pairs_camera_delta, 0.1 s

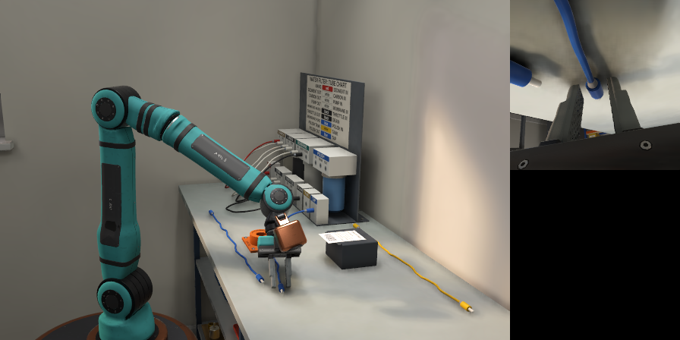R 67 291 1370, 3 91 -41, 100 -1 6, 27. Camera 623, 0 -97 -24

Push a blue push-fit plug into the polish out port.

position x=+0 y=+0 z=-1 rotation rx=+0.0 ry=+0.0 rz=+0.1 grip=-27
